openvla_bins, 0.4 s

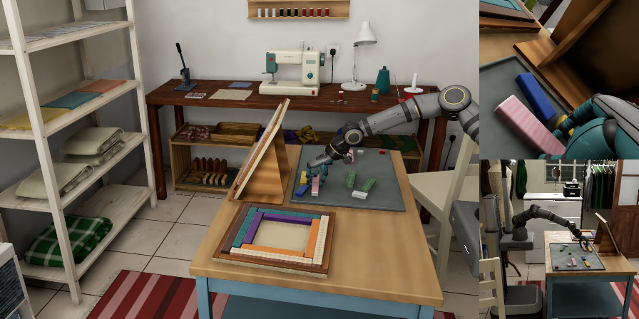R 263 82 1490, 0 91 40, -98 -9 19, 10, tips 13 23 104, 13 54 105, 6 37 60. Base. Camera 702, -3 -91 -40

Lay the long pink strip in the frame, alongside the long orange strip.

125 110 109 128 129 125 0 128 129 127 128 128 128 128 128 125 128 128 128
